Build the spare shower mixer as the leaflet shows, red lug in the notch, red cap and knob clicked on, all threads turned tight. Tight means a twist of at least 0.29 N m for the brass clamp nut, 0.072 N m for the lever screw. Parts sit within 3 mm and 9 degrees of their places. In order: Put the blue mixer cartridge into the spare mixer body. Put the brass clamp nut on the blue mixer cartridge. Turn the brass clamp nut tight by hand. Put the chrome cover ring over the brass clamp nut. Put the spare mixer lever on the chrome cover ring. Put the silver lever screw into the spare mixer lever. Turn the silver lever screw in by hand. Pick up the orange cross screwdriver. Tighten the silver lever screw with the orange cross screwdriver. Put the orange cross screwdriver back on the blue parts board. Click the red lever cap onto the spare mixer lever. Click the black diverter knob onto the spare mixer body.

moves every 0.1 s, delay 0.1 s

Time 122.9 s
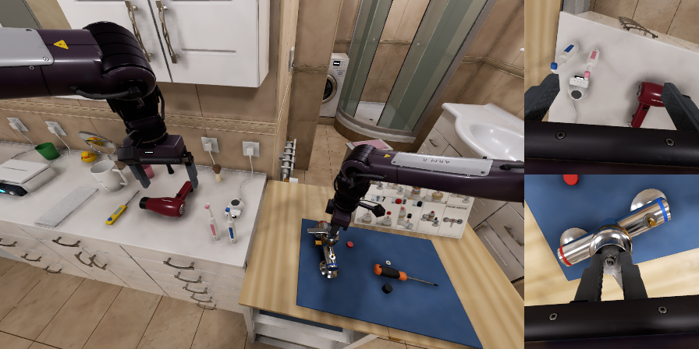C541 R560647346500600500471500404019e602546293 L442587339500600500400500499110e402507275

R500500498500443500500
R500499499500443501500
R500499499500443501500e499502501
R500499499501443500500
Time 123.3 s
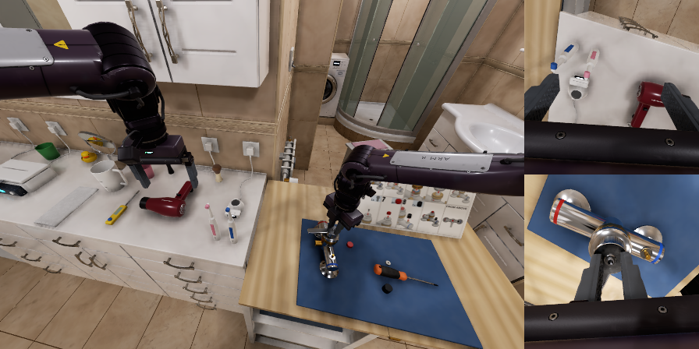C541 R560646346500600499564500423019e601542294 L442587339500600500400500499110e403507275

R500499498501444500500e498503502
R499498499500444500500
R500500498500443500500e497503503
R500499499500443500500
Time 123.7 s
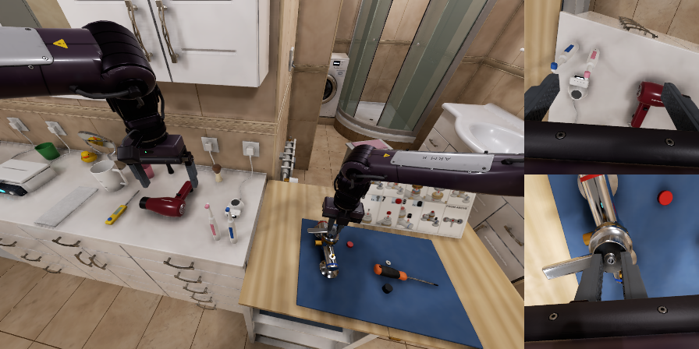C541 R560646346500600500599500487019e601542294 L442587339500600500400500499110e402507275

R501500499500443500500e498502502
R500499499500443500500
R500500498500443500500e498502502
R499499499500443501500
